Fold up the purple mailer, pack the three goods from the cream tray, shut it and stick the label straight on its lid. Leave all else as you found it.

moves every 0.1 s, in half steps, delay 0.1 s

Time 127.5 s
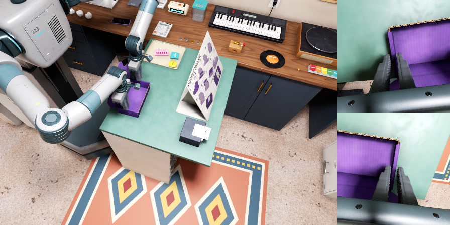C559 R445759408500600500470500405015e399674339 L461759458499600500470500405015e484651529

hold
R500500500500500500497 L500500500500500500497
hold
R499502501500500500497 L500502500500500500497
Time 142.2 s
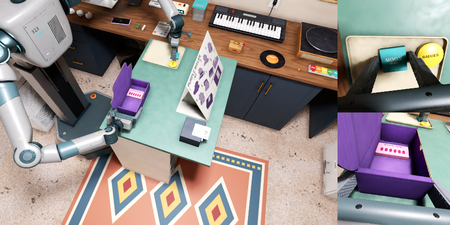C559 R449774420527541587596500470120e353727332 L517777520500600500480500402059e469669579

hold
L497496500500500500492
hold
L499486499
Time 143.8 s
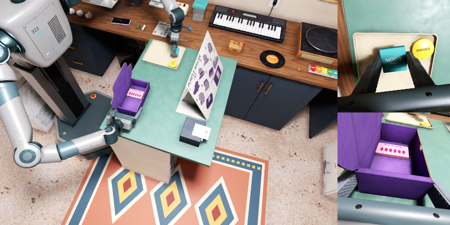C559 R449774420527541587596500470120e353727332 L516766519499600500480499402054e468665581

L417476383501506499500e534482442
L414476380500506500500
L414476380
L414478380499504501500
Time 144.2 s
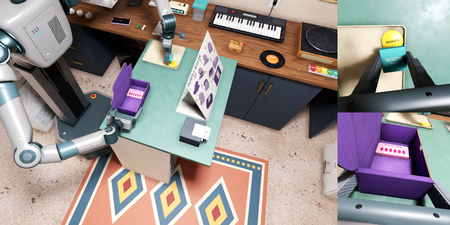C559 R449774420527541587596500470120e353727332 L504763501500600500477500403054e472663574

L416476378499504501500
L414478380499506501500e539490403
L414476380
L413478379500506500500
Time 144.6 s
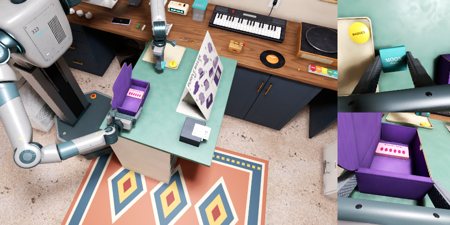C559 R449774420527541587596500470120e353727332 L491760482500600500475500403054e477661562

L413480379
L414486380500504500500e529496375
L414490380e524496371
L414494380499504501500
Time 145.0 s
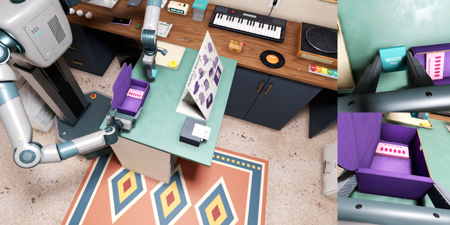C559 R449774420527541587596500470120e353726332 L478757464500600501473500404054e483660545

L413496379
L413498379
L416498378e498512358
L414500380499502499500e493508362
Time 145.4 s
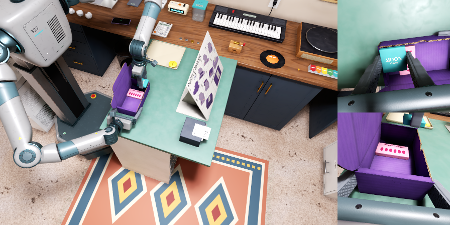C559 R449774420527541587596500470120e353726332 L465757445499600500471500404054e485660525

L416504384e486514363
L428520400e482522379
L445542424499502501500
L466572454
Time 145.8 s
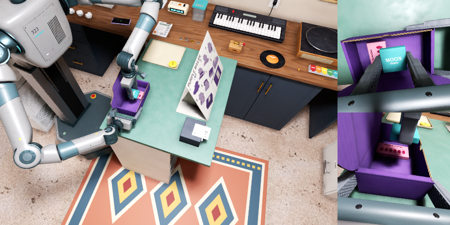C559 R448774419527541587596500470120e353727332 L453759428500600501471501404054e483662504

L482590478
L493592493
L496578499499500499500
L499552501
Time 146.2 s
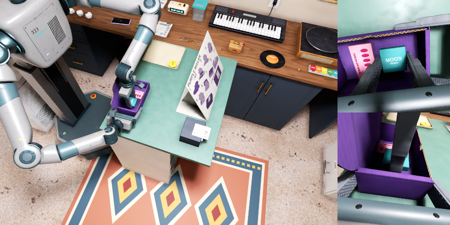C559 R448774419527541587596500470120e353727332 L450772423499600500470500405054e481671496

hold
hold
hold
hold
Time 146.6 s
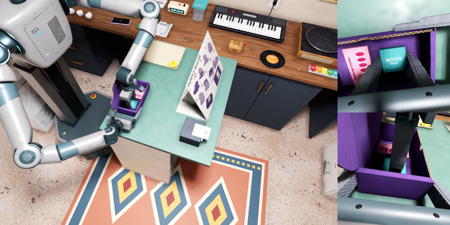C559 R448774419527541587596500470120e353727332 L450777423500600500470500405054e481675495

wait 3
L499498504
hold
hold
L500498503
hold
hold
L500498503500500500515
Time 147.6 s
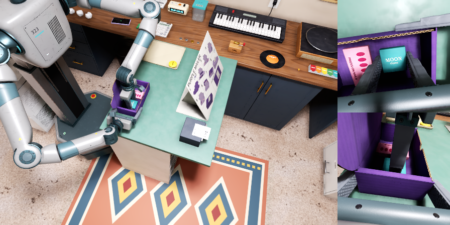C559 R448774419527541587596500470120e353727332 L450777423500600500470500405054e481676495

L500498503500500500512
hold
hold
L499474501
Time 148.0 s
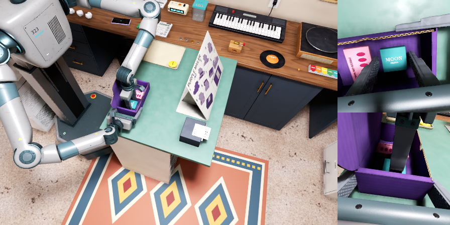C559 R448774419527541587596500470120e353727332 L450777424500600500470500405066e481675495

L499430501e504450504
L506396511
L517388526500498500500
L535408551500494500500
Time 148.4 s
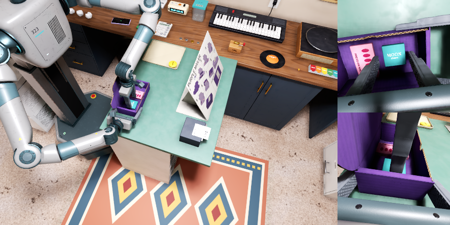C559 R448774419527541587596500470120e353726332 L451767424500600500470500405066e482670496

L556440578500490500500
L576466601500488500500e515472615
L588486614500486500500e513484635
L593492621500486500500e506488640
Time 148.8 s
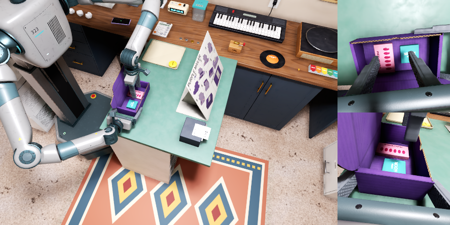C559 R448774419527541587595500470120e353726332 L460758435500600500475500403066e484662509

L594496623500486500500e499496639
L594500625500484500503e492498635
L593500624501484501500e487500628
L594502623501478501500e482500618
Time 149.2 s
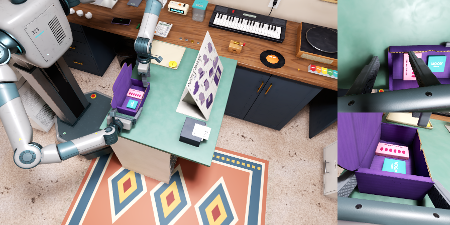C559 R448774420527541587595500470120e353727332 L474757454500600499483499402069e485660531

L593506624503470500500
L593514624501460499500
L594514623501454499500
L594516623501452499500e471512592
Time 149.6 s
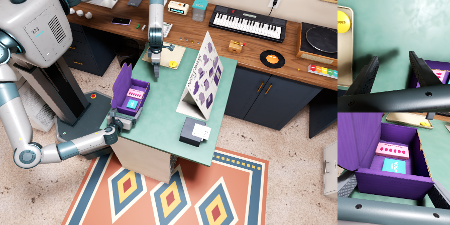C559 R448774420527541587595500470120e353727332 L489758472499600500499500400069e482660550

L594518623501452499500e472510579
L594518623501452499500e470508575
L594518623501452499500e474510562
L578514602500460500500
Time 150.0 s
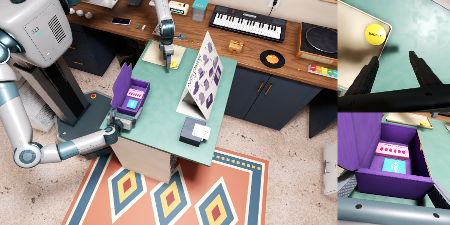C559 R449774420527541587595500470120e353727332 L504762491499600500524500403069e477662564

L552508568500474500500
hold
hold
hold
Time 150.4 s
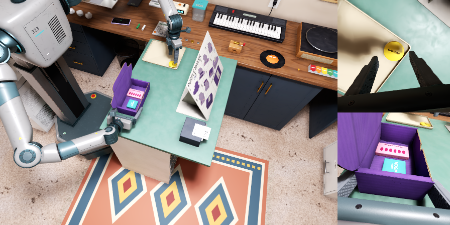C559 R449774420527541587596500470120e353727332 L513763502499600499538500407069e474663571

hold
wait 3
L496496496
hold
hold
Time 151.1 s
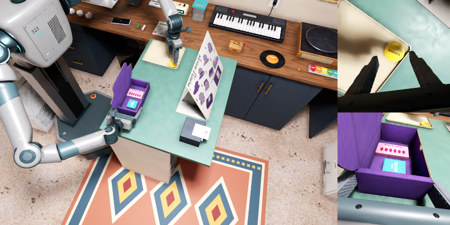C559 R449774420527541587596500470120e353727332 L513763502499600500538500408069e474663571

hold
hold
L497520500
L497540500
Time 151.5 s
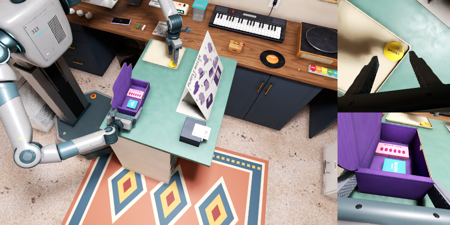C559 R449774420527541587596500470120e353727332 L513763501499600500538500408069e474663571

L497556500
L500558500
L500554500
L499550499
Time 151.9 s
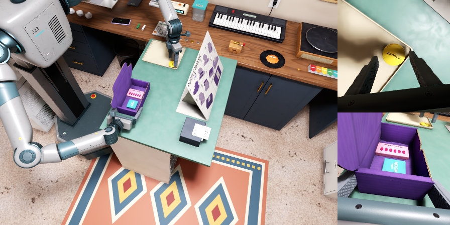C559 R449774420527541587596500470120e353727332 L513771502499600500538500408069e475667569

L497534500
hold
hold
L497508503501500499492
